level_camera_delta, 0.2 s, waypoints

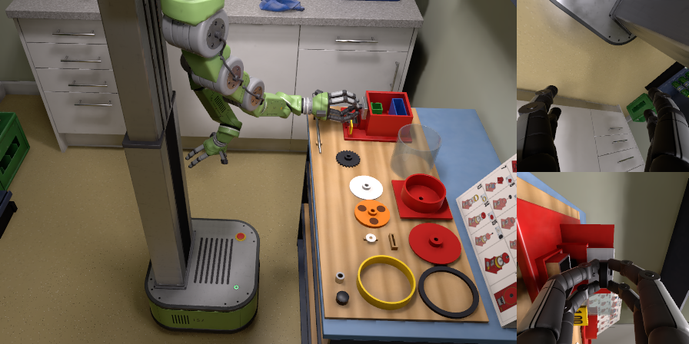R 344 996 1340, 100 -2 -6, -2 -100 4, 7, tips 19 -10 145, 18 13 146, -18 12 145, -18 -11 145. L -197 1348 1454, -43 87 26, -82 -25 -51, 126, tips 18 74 147, 18 -74 147, -18 -74 147, -18 74 147. Base. Camera 1939, 1 70 71, 100 -1 0

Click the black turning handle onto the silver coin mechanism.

R505500499500500500493t500534476i500452461m500454464r500544466 L500500500500500500500 B500500500
